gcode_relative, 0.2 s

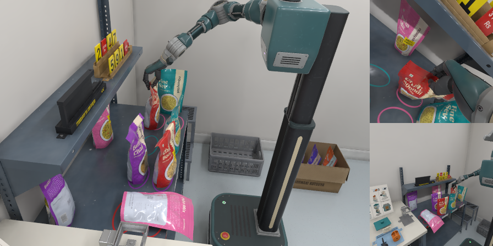R 552 -201 217, 0 1 -100, 100 3 0, 0, tips 16 52 118, 22 65 128, 4 61 126, -13 65 122, -27 83 109. Base. Camera 317 1054 850, 5 -83 -55, -99 -9 5

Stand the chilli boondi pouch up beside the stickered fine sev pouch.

G91 G1 X-0.6 Y0.3 Z1.1 A-0.1 B-0.6 C0.0 S16.3
M100 (thumb) -3.4 -32.3 9.7
M100 (index) -0.6 9.8 -0.8
M100 (middle) -0.4 4.1 -0.5
M100 (ring) 0.1 -1.7 0.2
M100 (little) -1.4 -12.8 1.1
